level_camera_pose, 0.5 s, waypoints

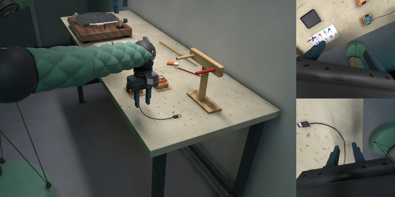R -13 586 897, -1 100 0, -87 0 -50, 36. L -114 306 1231, 0 100 0, -24 0 -97, 110. Camera 643, 1 53 85, 100 -2 0
R497647474499600500413500450036 L472577558500600500476500403110

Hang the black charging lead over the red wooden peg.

R498654476500600501413500450036 L471577558500600500476500403110
